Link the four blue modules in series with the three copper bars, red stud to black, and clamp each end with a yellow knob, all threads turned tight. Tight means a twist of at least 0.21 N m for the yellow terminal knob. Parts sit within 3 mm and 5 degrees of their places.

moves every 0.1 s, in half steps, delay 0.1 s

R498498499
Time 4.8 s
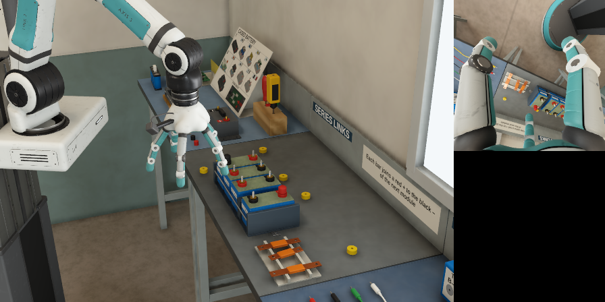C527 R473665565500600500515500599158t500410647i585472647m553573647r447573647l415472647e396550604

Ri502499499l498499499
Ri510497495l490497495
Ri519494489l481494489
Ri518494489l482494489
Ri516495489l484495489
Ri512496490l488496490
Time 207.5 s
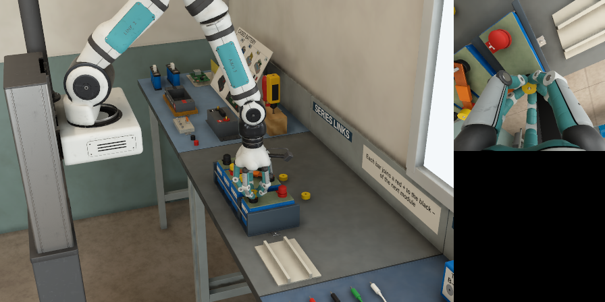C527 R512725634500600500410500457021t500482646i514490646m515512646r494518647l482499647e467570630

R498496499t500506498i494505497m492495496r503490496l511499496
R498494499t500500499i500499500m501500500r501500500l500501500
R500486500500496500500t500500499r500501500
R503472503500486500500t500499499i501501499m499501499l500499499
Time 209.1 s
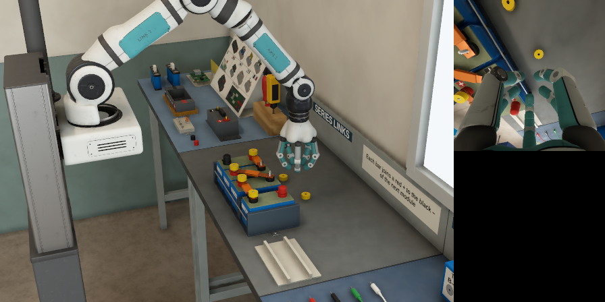C527 R547721666500600500557500418037t500474647i525492647m516521647r485521647l475492647e477584646

R530572527502404499500
R517570513502404499500
R507554504501412498500
R502536501501424498500
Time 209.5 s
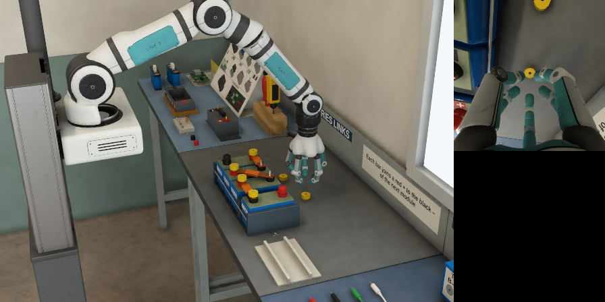C527 R553737672500600500597500475037t500474647i525492647m516521647r485521647l475492647e484600650

R500520500500444500500
R499512498500464500500
R499504498501482498500
hold
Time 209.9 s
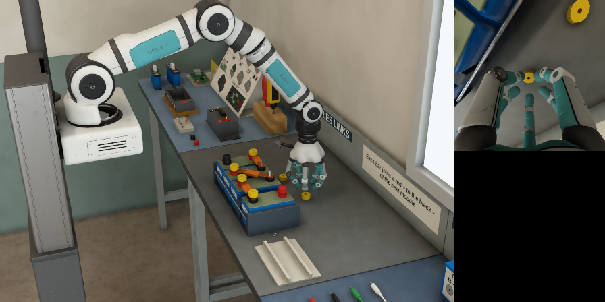C527 R554741672500600500599500512037t500474647i525492647m516521647r485521647l475492647e486604651

hold
R499500498500500500500
R499512498
R497526497499500502500
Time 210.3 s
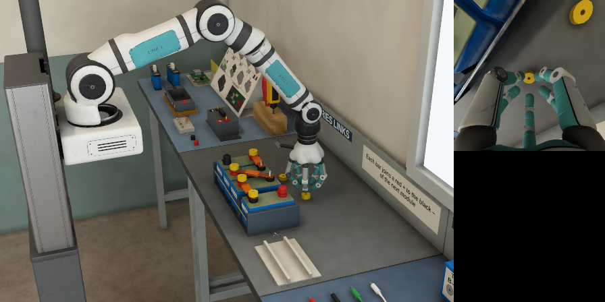C527 R554742672501600500599499513037t500474647i525492647m516521647r485521647l475492647e486604651

R497536497
R499534498t500502500i498501500m499498500r501498500l502500500
R499524498t500505500i495502500m497496500r503495500l505501500
R497512497t500505500
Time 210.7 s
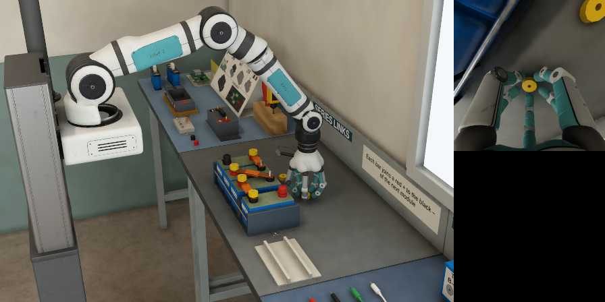C527 R553749672499600500599501513035t500474647i525492647m515521647r485521647l475492647e488610651

R499504498t500505500i494502500m496496500r503495500l505501500
Rt500505500i494501500m496496500r503495500l505502500
Rt500505500i494501500m496496500r504495500l505502500
Rt500501499i498500499m499498499r502498499l502501499
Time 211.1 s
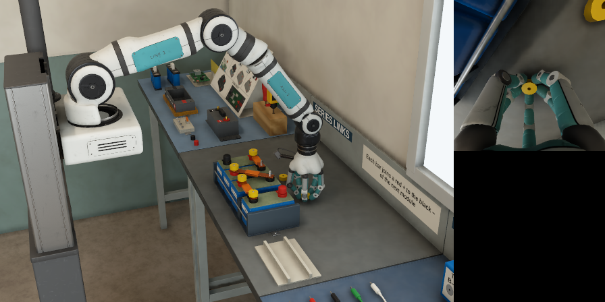C527 R553750672500600500599500513024t500480647i519494647m512517647r488516648l480493647e488611651

R498500499t500505497i492503495m495493495r506493495l508503495
Rt500510494i485505491m491487491r510487491l515505491
Rt500513493i481506489m488485489r512484488l518506489
Ri482506489r511485489
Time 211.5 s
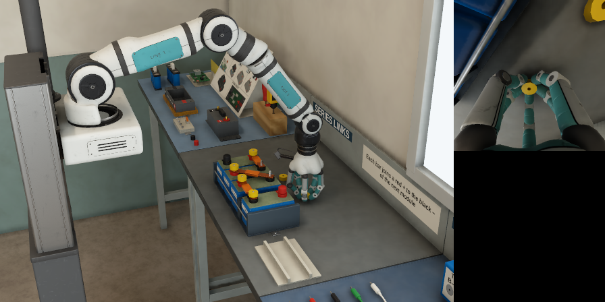C527 R553750672500600500599500513021t500481646i518494647m512515646r489515647l482494646e488612652

R499492498500494500500
R499480498500484500500
R499464498502468501500
R497446497502448501500
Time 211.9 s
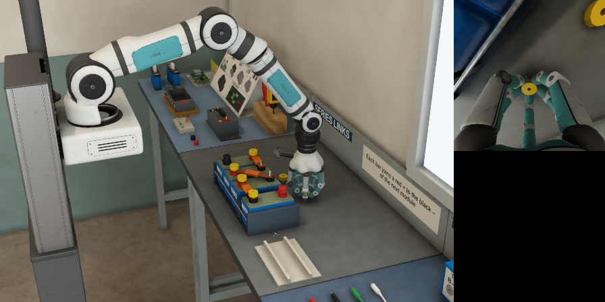C527 R553748672500600500598500521021t500481646i517495646m511515646r489514647l482493646e488610651

R495434496500428500500
R491424495500410500500
R487422494500400500500
R483422493500396500500
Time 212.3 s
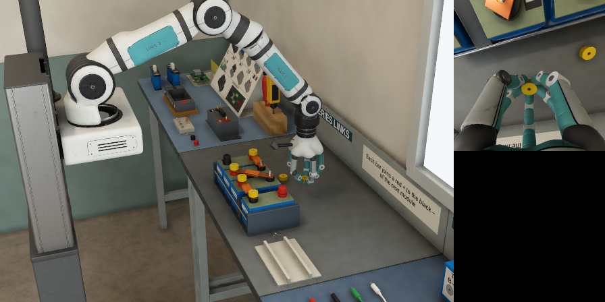C527 R552734671500600500570500571021t500481646i517495646m511515646r489514647l482493646e484600650

R473426493500396500500
R463430490500396500500i482504489l516508490
R450444486499396502500
R436464483499396502500
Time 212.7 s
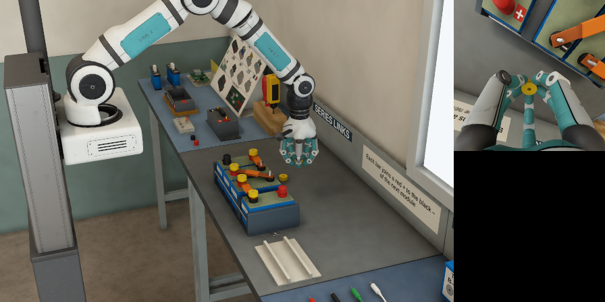C527 R546718670500600500500500600021t500482646i517495646m511515646r489514647l482494646e477586648

R429482478500396500500
R429496478500396500500
R436504483499396502500
R452510487499396502500
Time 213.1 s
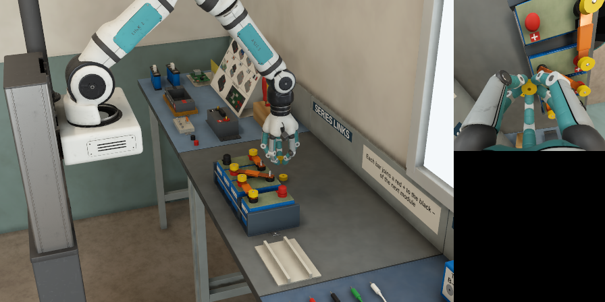C527 R531716666500600500430500572021t500482646i517495646m511515646r489515647l482494646e469575646

R468512489501406502500
R481512493502420501500
R491508495500438500500
R495504496500460500500
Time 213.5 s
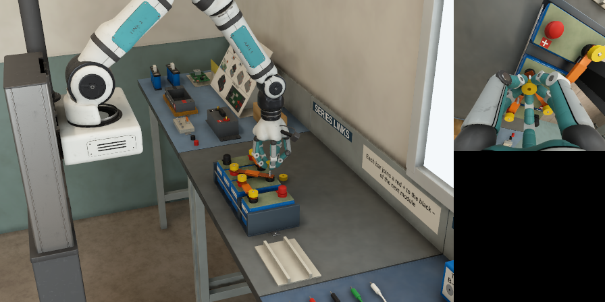C527 R525718664500600500401500515021t500482646i517495646m511515646r489515647l482494646e468573646

R499502498500478500500
hold
hold
hold
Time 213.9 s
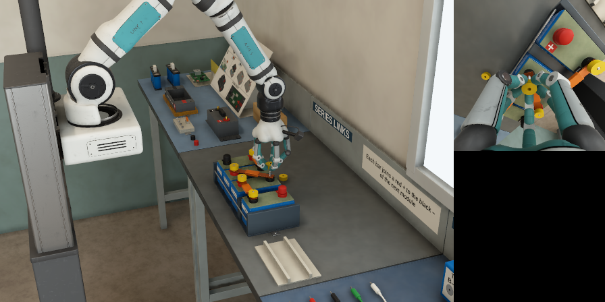C527 R525719664499600500400499500021t500482646i517495646m511515646r489515647l482494646e468574646

Ri483504490m488487490
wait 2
R498500499
R498504499501500498500
R499508498
R497510497
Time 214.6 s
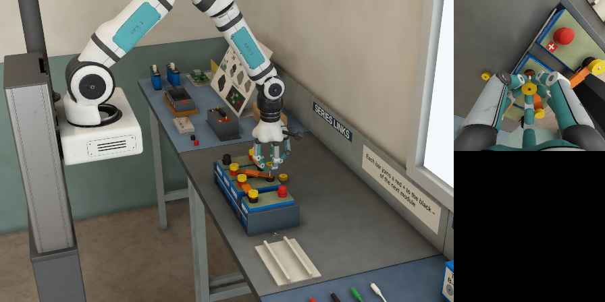C527 R525719665500600500400500500021t500482646i517495646m511515646r489515647l482494646e468574646

R499508498
R499508498
R499508498
R499510498
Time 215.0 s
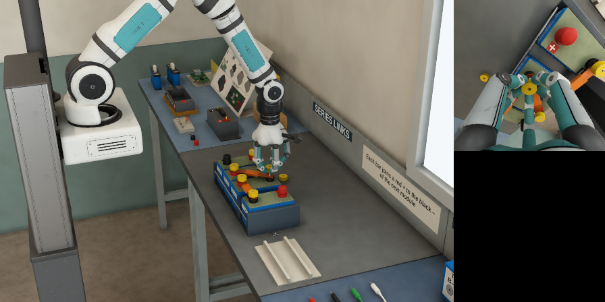C527 R525722664500600500400500500021t500482646i517495646m511515646r489515647l482494646e469575646

R499510498
R499510498
R499506498m487488490r512485488
hold
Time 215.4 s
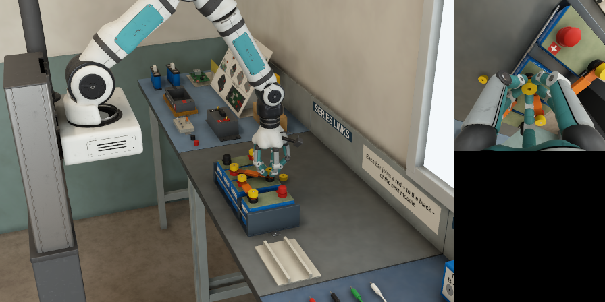C527 R525724664500600500400500500021t500481646i517495646m511515646r489514646l482494646e471577647

hold
R498500499502544501500
R498500499502588501500
R499500498500606500500
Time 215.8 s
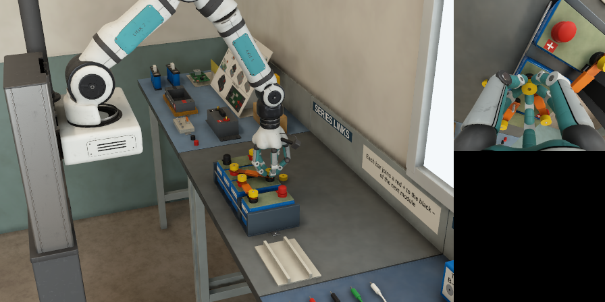C527 R525724664500600500402500522021t500482646i517495646m511515646r489515646l482494646e471577647

R498500499500608500500
R498500499500608500500
R499500498500608500500
R498500499500608500500
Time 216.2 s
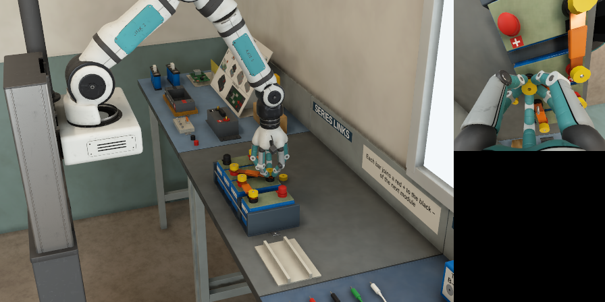C527 R525725664500600500446500584021t500482646i517495646m511515646r489515646l482494646e471577647

R498500499502610501500
R499500498502610501500
R499500498500608500500
R498500499500608500500
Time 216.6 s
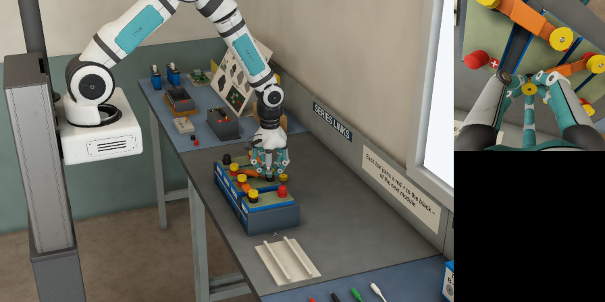C527 R525725664500600500523500597021t500482646i517495646m511515646r489515646l482494646e471577647

R498500499500608500500r511484490l516506491
R499500498500608500500
R499500498502608501500
R499500498502608501500
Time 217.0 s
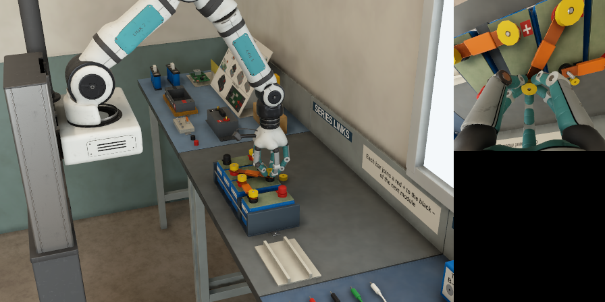C527 R525725664500600500586500552021t500482646i517495646m511515646r489515646l482494646e471577647

R499500498500610500500
R499500498500608500500
R499500498500608500500
R499500498500608500500
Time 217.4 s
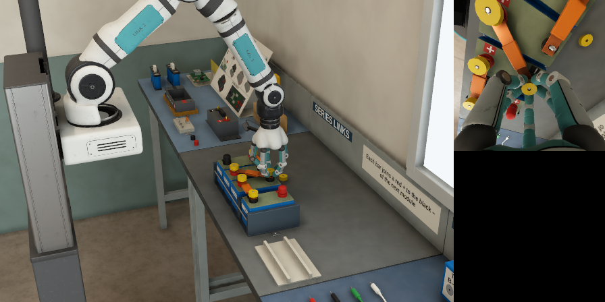C527 R525725664500600500597500475021t500482646i517495646m511515646r489515646l482494646e471577647

R499500498500608500500
R499498498502608499500
R499498498502608499500
R499500498500608500500r512484489l516508491
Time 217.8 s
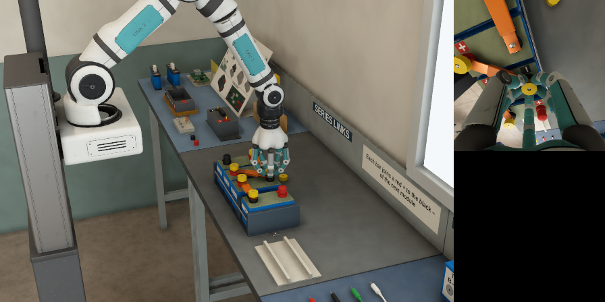C527 R525725664500600500549500413021t500482646i517495646m511515646r489515646l482494646e471577647

R499498498500606500500
R499498498500606500500
R499500498500608500500
R498498499500608500500t500511495i485504492m488489492r510486490l515507492
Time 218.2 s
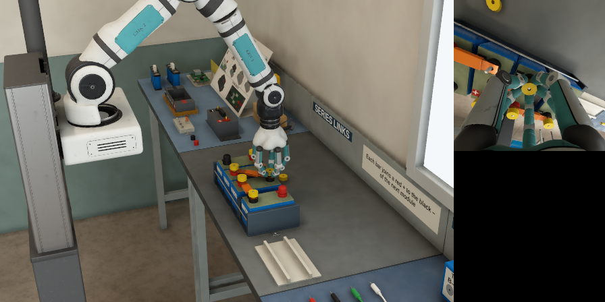C527 R525725664500600500472500404021t500482646i517495646m511515646r489515646l482494646e471577647

R498498499500592500500t500505498i493502497m495495497r505493496l507503497
R499500498500570500500t500499500i500499500m499500500r500499500l500499500
R497500497501526498500m500500499r499500500l499500500
R497500497501478498500t500499500i501500500m500500499l499500500
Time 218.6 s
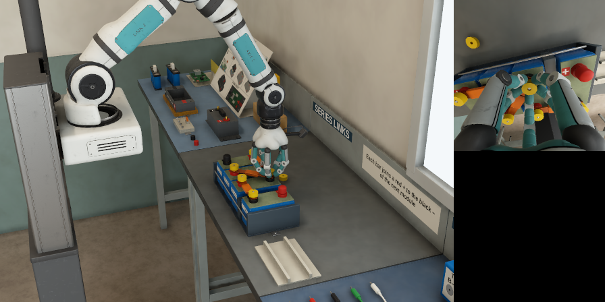C527 R525725664500600500423500436023t500481646i518494647m512516647r488516647l481493647e471577647

R498500499500436500500t500499499i500500499m500501499r500501499
R498500499500408500500t500498499i501499499m501502499r499502499l498500499
R499498498500396500500t500496499i503498499m502503500r498504499l496499499
R499498498500394500500t500497500i503497499r498504500l497499499
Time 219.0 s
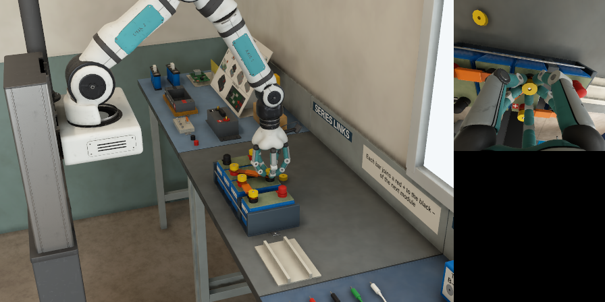C527 R525725664500600500464500407026t500479646i521495646m512517646r487516646l480493646e471577647

R501498498500392500500r499502500l498499500
R499498498500392500500i502499501r499502501l499500501
R499498498500394500500t500499501
R499498498500394500500
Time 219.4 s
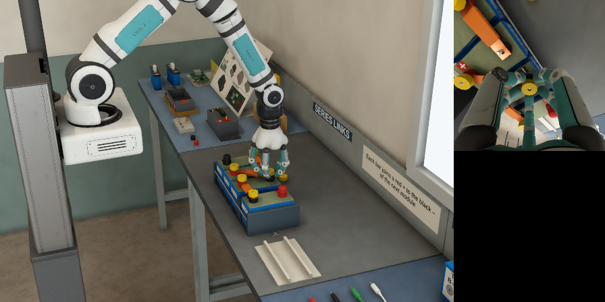C527 R525725664500600500542500409032t500476646i524492646m514519646r486519646l477492646e471577647

R499498498500392500500
R499498498500392500500m501501501
R499498498500394500500
R499498498500394500500
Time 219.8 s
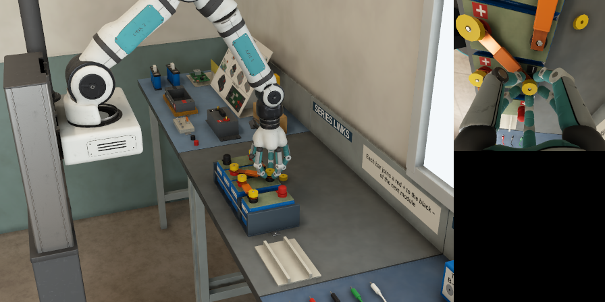C527 R525725664500600500594500466033t500475647i524492647m514520646r485520647l476492647e471577647

R499498498500394500500
R499498498500392500500
R498498499500392500500
R498498499500394500500
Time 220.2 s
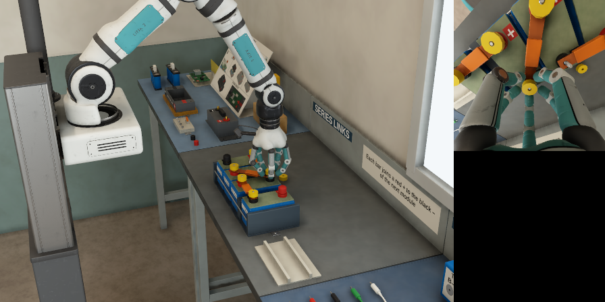C527 R525725664500600500590500544034t500475647i524492647m515520647r485520647l476492647e471577647

R501498498500394500500
R501498498500392500500
R499498498500392500500
R497498497500394500500
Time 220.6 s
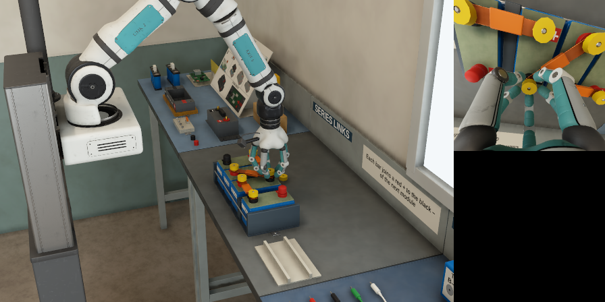C527 R525725665500600500532500595034t500475647i524492647m515520647r485520647l476492647e471577647

R497498497500394500500
R499498498500394500500
R499498498501392498500
R499498498501392498500
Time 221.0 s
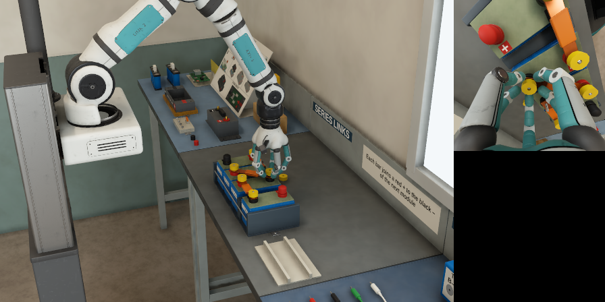C527 R525724664500600500455500589034t500475647i524492647m515520647r485520647l476492647e471577647

R499498498500394500500
R501498498500394500500t500504500i497501500m498497500r502497500l503501500
R499498498500392500500t500505500i495502500m497495500r503496500l505501500
R499498498500412500500t500505500
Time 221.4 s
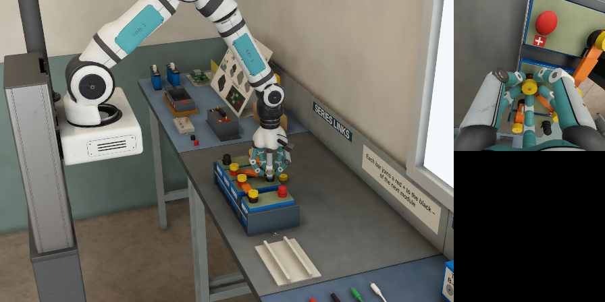C527 R525724664500600500405500530031t500477647i523492647m514519647r486519647l477493647e471577647

R498498499500456500500t500505500i495502500m496495500r503496500l505502500
R498498499500488500500t500500499i495502500m499499500r503496500l505502500
Rt500499500i499500500r504495500l503501500
Rt500505498i495501498m496494497r503496498l505502498
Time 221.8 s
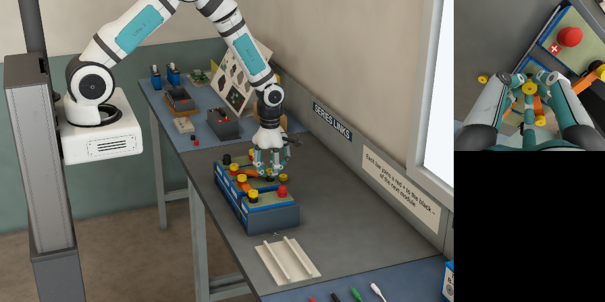C527 R525724664500600500400500500025t500479647i519494648m512517648r488516648l481494648e471577647

R499500498501520498500t500510496i488504493m492488493r507491493l511504493
R499500498501562498500t500514493i482506489m488483489r511486489l517506489
R499498498500594500500t500514493i481507488m487483488r511484488l518506489
R499498498502606501500r510485489
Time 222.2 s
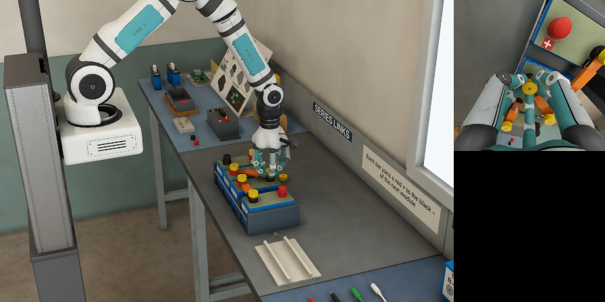C527 R525724665501600500404501529021t500481646i518494647m511516647r490515647l483494646e471577647

R499498498502608501500i482506489
R497496497500608500500m489483489
R497496497500606500500
R497498497500606500500
